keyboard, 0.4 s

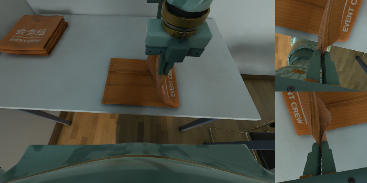R 83 234 395, 0 100 -1, -100 0 4, 4. L 71 235 187, -1 100 0, 100 1 -5, 5. Base. Head 0 63. Camera 469, 0 89 45, 100 0 0

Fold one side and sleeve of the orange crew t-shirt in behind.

R> d24 q1 x4 L> d25 x5 B 0 29 -0.5
